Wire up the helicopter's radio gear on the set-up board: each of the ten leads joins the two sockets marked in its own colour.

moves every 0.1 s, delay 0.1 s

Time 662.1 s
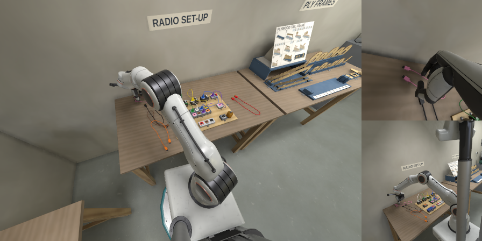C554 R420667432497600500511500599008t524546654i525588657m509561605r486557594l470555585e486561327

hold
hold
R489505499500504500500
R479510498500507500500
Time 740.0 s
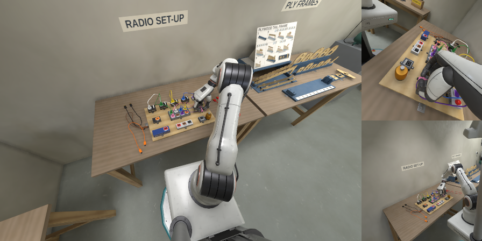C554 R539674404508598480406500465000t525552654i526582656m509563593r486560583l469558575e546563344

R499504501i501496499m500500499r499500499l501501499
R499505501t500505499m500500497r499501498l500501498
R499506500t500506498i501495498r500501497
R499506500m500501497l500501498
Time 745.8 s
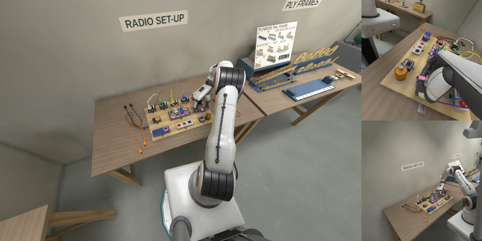C554 R539674403510596474407500463001t525549655i526579656m509562590r486559580l469559573e545566346

R500500499505502502500t500505498i500496499
Ri500497499m500501500
R500501500t500504498i500498499m500499503r500500502l501499501
R500501500m500499504r500499503l501499503
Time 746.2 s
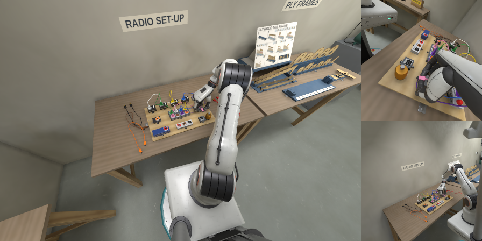C554 R539675403507598480406500466002t525549655i526580657m509564589r486561579l469560572e546563344

Rt500504499m500499504r500499503l501499503
Rm500500503r500499502l501499502
Rt500504499i501496499
Rt500505498
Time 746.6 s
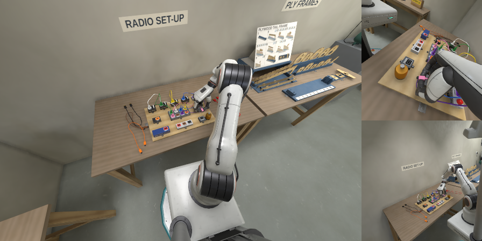C554 R539675403507598480406500466001t525549655i526581657m509563593r486559583l470558575e546564344

Rt501508496i502492496
Rt501515493i502486492
R500499498t503522489i504480488m500500499r499501499l500500499
R501498498t502519491i504482490m500501496r499501497l500501498
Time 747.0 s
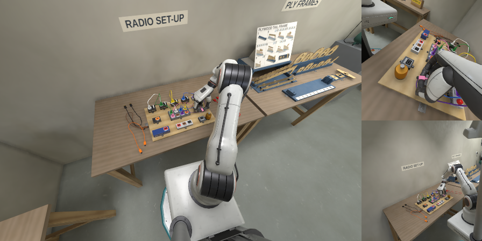C554 R539675403507598480406500466000t525550654i526579656m509563594r486559583l470558575e546564344

R501493497t502514493i503487493r500501496l500501497
R502486496t501511495i502490495m500501496r500501497
R502479495r500502498l500501498
R500473496501500500500
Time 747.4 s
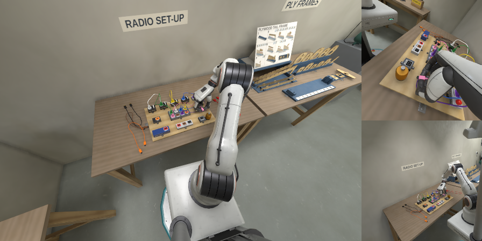C554 R540672402507598480406500466000t525550654i526579656m509564590r486560580l469559573e546562342

R499469499504500502500
R499467500510501505500
R500470501516502508500t501513494i502487494l501500501
R499477503520503510500t502516493i503485493
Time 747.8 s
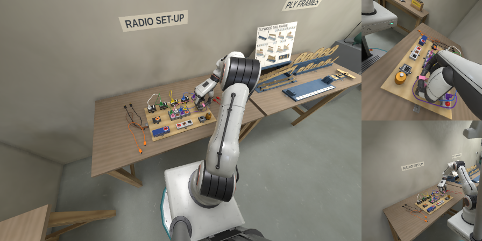C554 R539658403502600491406499467000t525550654i526580656m509564589r486562579l469560572e546550331

R499485504521503512500t502518492i503483491
R499492504521502511500t502516493i503485492
R498496505521502511500t502518491i503483490
R497499505521503511500t502515493i503486492m500500499l500500499
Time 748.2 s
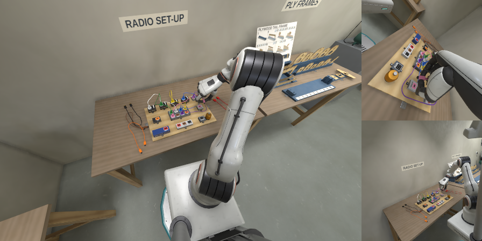C554 R538652407488597519405495469000t524551655i526579657m509564588r486562579l469560572e547544322

R498502504520503510500t501513494i499487493
R498505504520502509500t503511495i495490495
R497507504519502509500m500500501l501500500
R497510504519502510500t503514494i503487493
